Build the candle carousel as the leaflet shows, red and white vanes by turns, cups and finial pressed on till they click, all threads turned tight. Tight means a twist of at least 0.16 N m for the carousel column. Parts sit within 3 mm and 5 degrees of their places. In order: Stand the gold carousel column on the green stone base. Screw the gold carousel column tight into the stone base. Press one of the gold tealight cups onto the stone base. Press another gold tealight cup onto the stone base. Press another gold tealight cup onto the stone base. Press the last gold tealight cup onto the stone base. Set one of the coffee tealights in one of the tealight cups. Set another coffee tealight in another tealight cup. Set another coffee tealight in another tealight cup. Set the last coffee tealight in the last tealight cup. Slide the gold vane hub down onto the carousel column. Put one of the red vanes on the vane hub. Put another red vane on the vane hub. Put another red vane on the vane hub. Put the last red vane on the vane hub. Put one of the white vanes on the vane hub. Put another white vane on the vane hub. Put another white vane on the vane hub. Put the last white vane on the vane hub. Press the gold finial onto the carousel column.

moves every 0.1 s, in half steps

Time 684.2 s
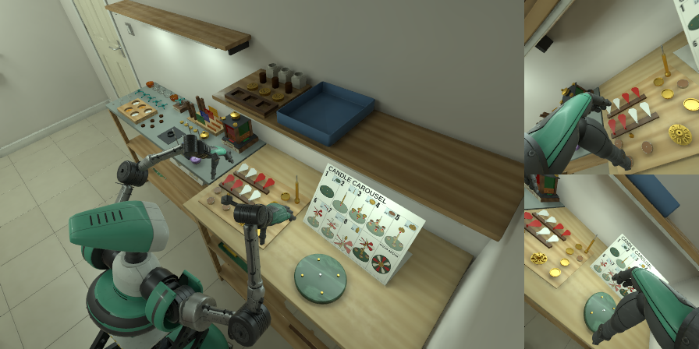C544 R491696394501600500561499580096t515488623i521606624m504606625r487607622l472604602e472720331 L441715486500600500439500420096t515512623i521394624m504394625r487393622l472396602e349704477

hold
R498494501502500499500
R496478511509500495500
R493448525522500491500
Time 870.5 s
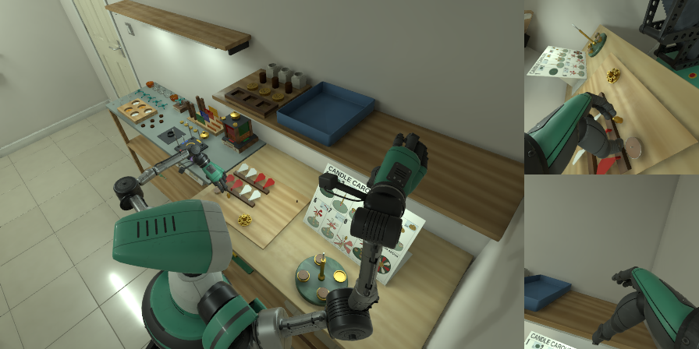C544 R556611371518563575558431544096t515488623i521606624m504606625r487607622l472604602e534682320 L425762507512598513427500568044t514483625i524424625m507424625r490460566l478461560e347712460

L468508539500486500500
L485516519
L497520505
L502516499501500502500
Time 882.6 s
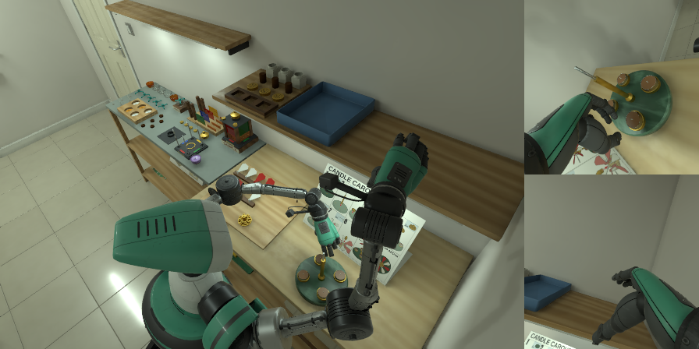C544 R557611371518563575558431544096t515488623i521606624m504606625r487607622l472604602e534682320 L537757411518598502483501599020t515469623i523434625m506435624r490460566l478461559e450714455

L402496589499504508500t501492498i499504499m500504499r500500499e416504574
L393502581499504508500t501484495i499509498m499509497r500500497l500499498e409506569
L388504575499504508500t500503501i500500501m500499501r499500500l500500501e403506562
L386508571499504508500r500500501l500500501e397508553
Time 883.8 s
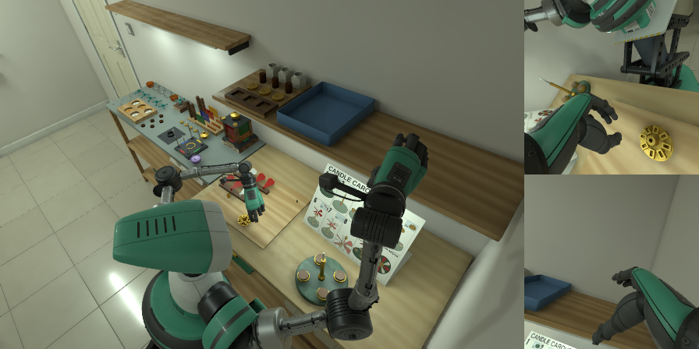C544 R556611371518563575558431544096t515488623i521606624m504606625r487607622l472604602e534682320 L466759457504600501482500598023t515472624i523434626m506434625r490460566l479461560e384716477

L426502555
L449506542498500507500
L474514522500500506500
L491522508
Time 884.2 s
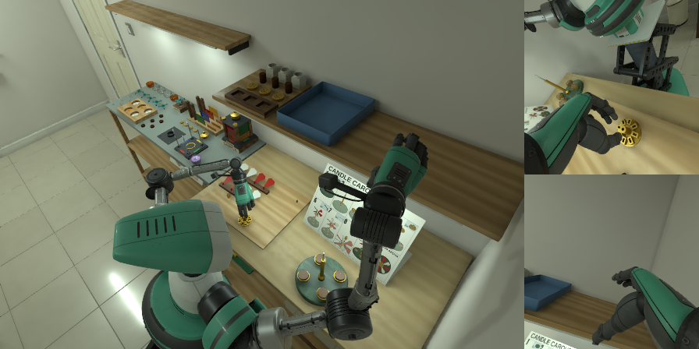C544 R556611371518564575558431544096t515488623i521606624m504606625r487607622l472604602e534682320 L457761464501600500482500598023t515472624i523434626m506434625r490460566l479461560e375716475

L498516501
L500506500
hold
hold
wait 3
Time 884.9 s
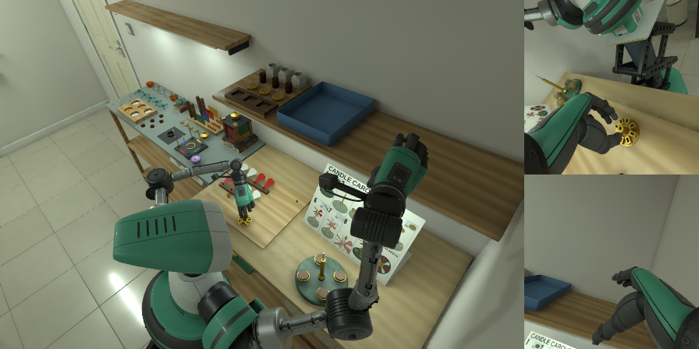C544 R556611371518563575558431544096t515488623i521606624m504606625r487607622l472604602e534682320 L457763464500600500482500598023t515472624i523434626m506434625r490460566l479461560e375717475

L500514500
L499530498
L499534498
L499528498498500501500
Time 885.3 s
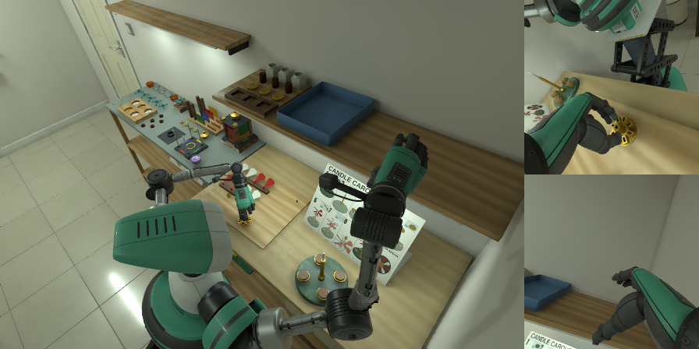C544 R556611371518564575558431544096t515488623i521606624m504606625r487607622l472604602e534682320 L457768464500600500482500598023t515472624i523434626m506434625r490460566l479461560e374718475

L499516498
hold
hold
hold
Lt500494500i500506500m500505500
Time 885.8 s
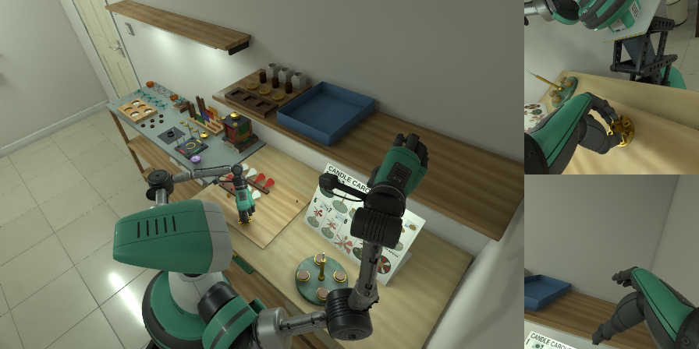C544 R556611371518563575558431544096t515488623i521606624m504606625r487607622l472604602e534682320 L457770464500600500482500598023t515472624i523434626m506434625r490460566l479461560e375719475

hold
Li500507500m500506500
Li500507500m500506500
Lt500501500i500506500m500506500
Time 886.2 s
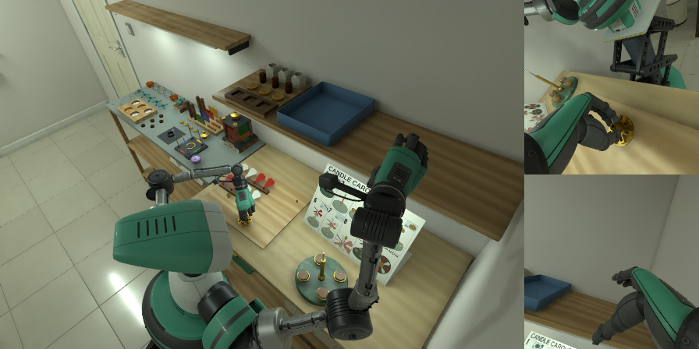C544 R556611371518564575558431544096t515488623i521606624m504606625r487607622l472604602e534682320 L457770464500600500482500598012t515467625i524441626m506440626r490460566l479461560e375719475

Li500502500m500503500
Lt501491497i499504498m500503498r500500499l500500499
Lt502481494i499507497m499505497r500500497l500500497
Lt502476491i498510496m499508495l501500497
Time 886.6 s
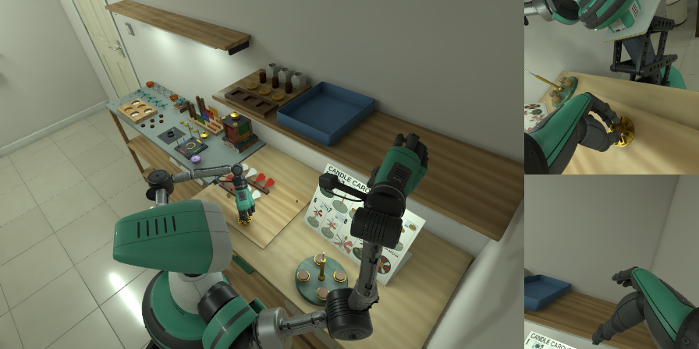C544 R556611371518564575558431544096t515488623i521606624m504606625r487607622l472604602e534682320 L457770464500600500482500598008t516467624i524444626m506443625r490460565l479461558e375719475

Lr500500497
Lt501480493i498510496m500510495r500500497l501499498
Lm500511495l500500498
Lr500500497l500500498
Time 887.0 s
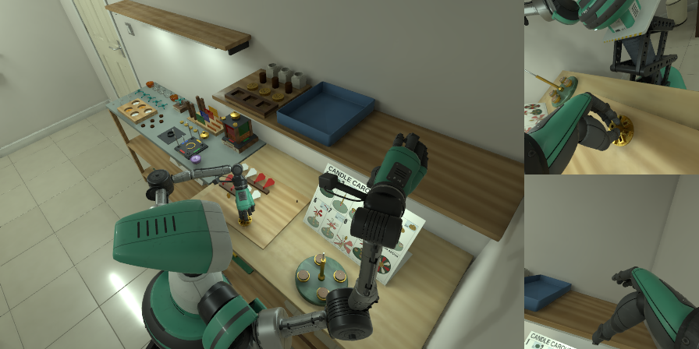C544 R556611371518563575558431544096t515488623i521606624m504606625r487607622l472604602e534682320 L457770464500600500482500598005t516464624i524446625m506442625r490460561l479460555e375719475

Lr500500497l500500498
hold
L500490500r500499497l500499498
L500472500t501484494i498506498m500510495l500499498
